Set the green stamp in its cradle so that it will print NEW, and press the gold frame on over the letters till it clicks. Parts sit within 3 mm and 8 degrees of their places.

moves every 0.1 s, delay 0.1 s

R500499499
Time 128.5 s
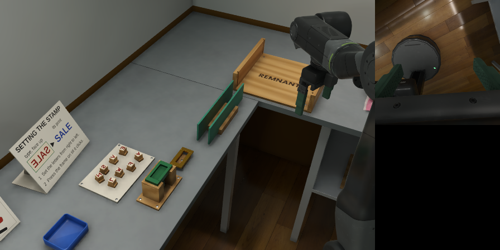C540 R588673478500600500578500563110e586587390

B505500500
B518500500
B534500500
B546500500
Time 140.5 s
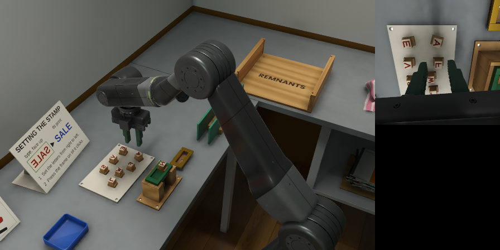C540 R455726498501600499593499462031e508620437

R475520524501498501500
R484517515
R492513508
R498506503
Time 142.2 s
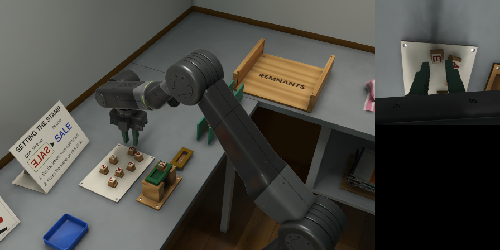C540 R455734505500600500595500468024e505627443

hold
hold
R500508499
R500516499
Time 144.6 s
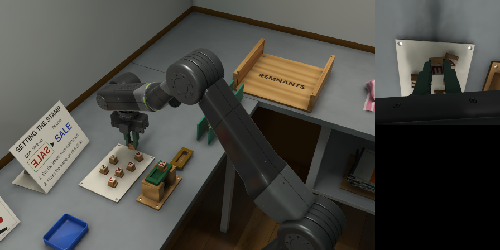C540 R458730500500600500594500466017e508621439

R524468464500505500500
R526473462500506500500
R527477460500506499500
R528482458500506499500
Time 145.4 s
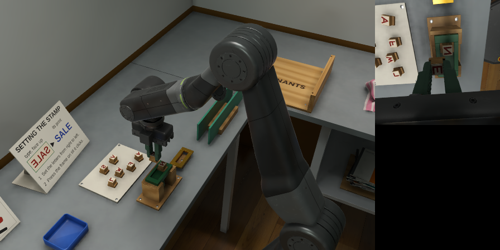C540 R479718467501600501588500453017e527598417

R505518494500501500500
R501511499
hold
hold
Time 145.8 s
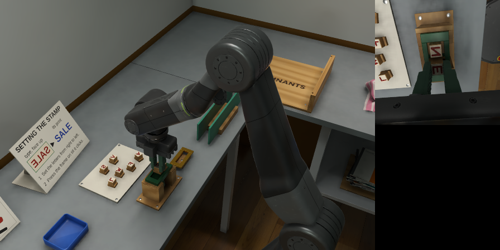C540 R480723466501600501588500452017e525599418

hold
R501501501
R502503501
R502504501
R501504500
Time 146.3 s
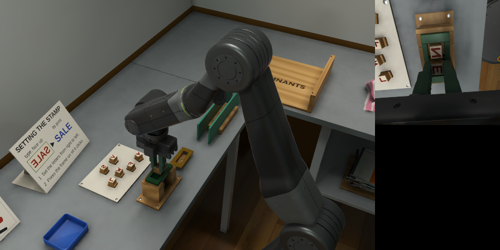C540 R480724466501600501588500452017e525600418

R501505501
R502505502
hold
R502500500
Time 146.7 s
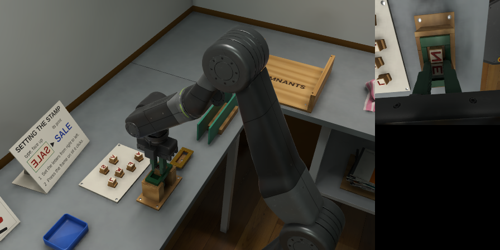C540 R480726467501600500588500452017e524601419

hold
hold
R501500500500500500514
hold
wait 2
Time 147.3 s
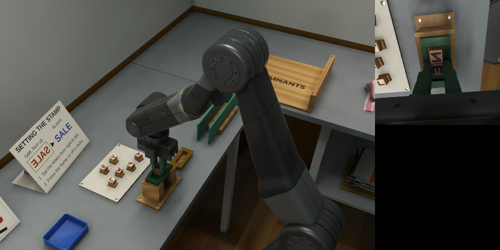C540 R480726467500600500588500452029e523601419

hold
hold
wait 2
R501490500
R499481501
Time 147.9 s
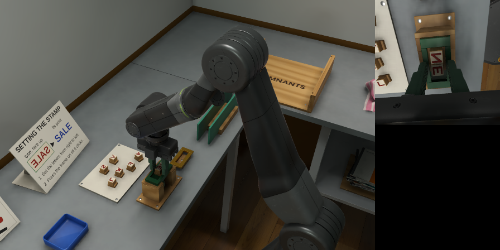C540 R480725467501600500588500452031e524600419

R487477505500499500500
R473481510500497500500
R462495514500497500500
R459509516500497500500
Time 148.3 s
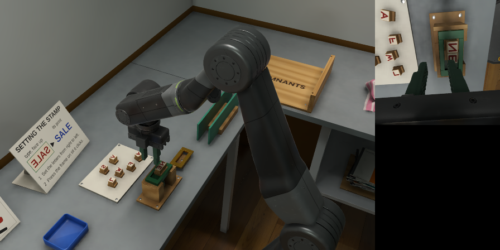C540 R469718471500600501589500455031e521602420

R459518516500496500500
R461521514500496501500
R466523512500497501500
R472523511500498501500
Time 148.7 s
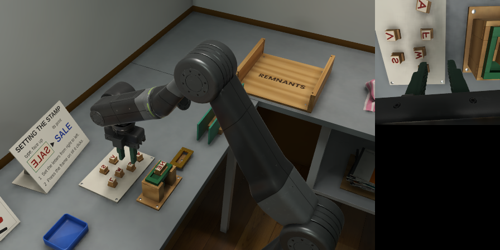C540 R452727478501600500592499460031e507614426

R482520508
R491515503
R498507500
hold
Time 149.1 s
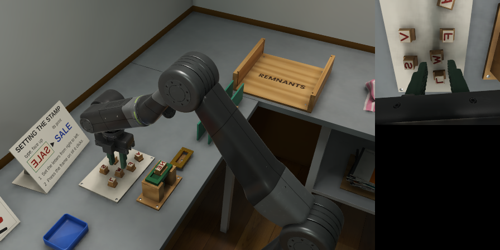C540 R447734480500600500592500461031e502621429

hold
hold
R501508501
R501516501
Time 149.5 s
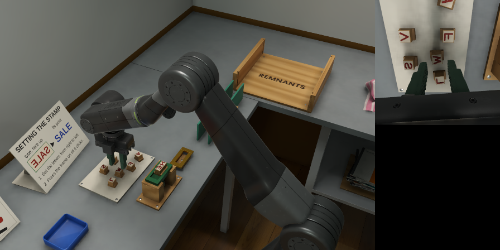C540 R447736480500600500592500461031e501621430

R501518500
R501514500
R501509499
R501505500
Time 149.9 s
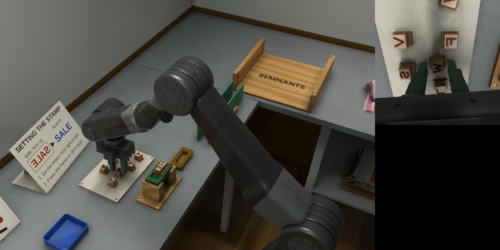C540 R447742480500600500592500461031e499624431

hold
hold
R501499499500499500469
hold
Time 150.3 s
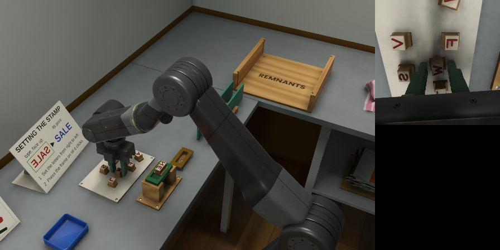C540 R447743480500600500592500461031e499625431

R501499500500500500500
hold
hold
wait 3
R502488499
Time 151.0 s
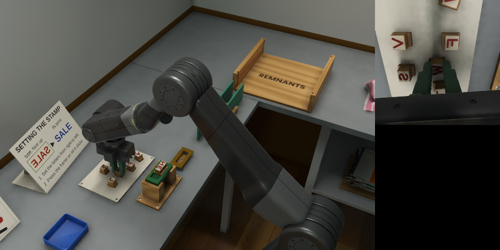C540 R447743480500600500592500461017e499625431

R504476498
R513465492500501500500
R524461486500502500500
R533461481500503500500
